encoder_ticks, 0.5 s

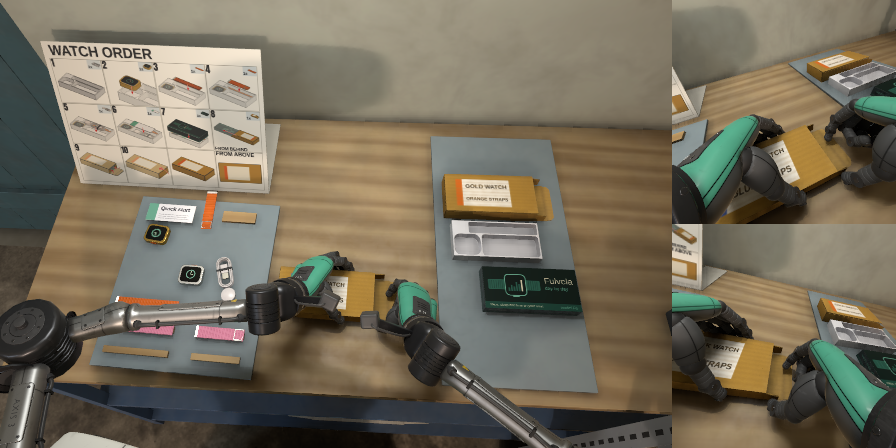R joints 76 84 -76 135 45 -53 89, 480 -213 22, 11 38 -92, 96 -27 1, 34, tips 15 13 124, 15 80 125, 6 44 74, -10 40 67, -21 39 60. L joints 90 23 -89 106 42 -59 98, 507 -132 28, -5 -48 -88, -100 10 0, 85, tips 15 7 124, 21 -93 125, 4 -93 126, -12 -92 122, -28 -99 105. Torso joints 172. Base. Camera 186 -154 907, 47 4 -88, 6 -100 -2
2909,2999,1180,3583,2561,1451,3059,34,15,13,124,15,80,125,6,44,74,-10,40,67,-21,39,60,3070,2306,1036,3252,2522,1374,3161,85,15,7,124,21,-93,125,4,-93,126,-12,-92,122,-28,-99,105,172,0,0,2048

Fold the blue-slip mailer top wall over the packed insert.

2910,2932,1190,3548,2516,1377,3137,33,15,14,124,15,80,125,6,44,74,-10,40,67,-22,39,59,3068,2306,1036,3249,2527,1377,3159,70,14,-32,124,21,-72,125,4,-80,125,-12,-85,122,-29,-96,107,172,0,0,2048
